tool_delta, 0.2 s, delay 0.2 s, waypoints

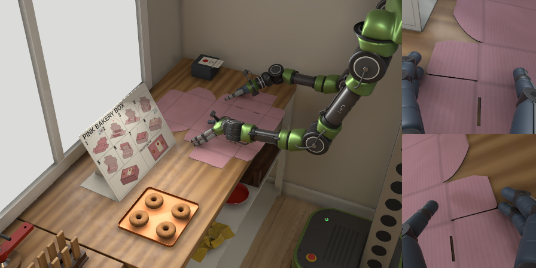R 162 1382 2107, -68 64 35, 59 19 79, 89, tips 0 -54 145, 12 53 147, -12 51 146. L 12 1388 1823, -72 57 40, 45 -7 89, 126, tips 0 75 145, 12 -74 147, -12 -74 147. Base. Camera 1414, 0 61 79, 100 0 0

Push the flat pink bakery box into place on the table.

R437503437499499503502t500500500i500500500m500506500 L444487423497498499500m500501501 B500501500
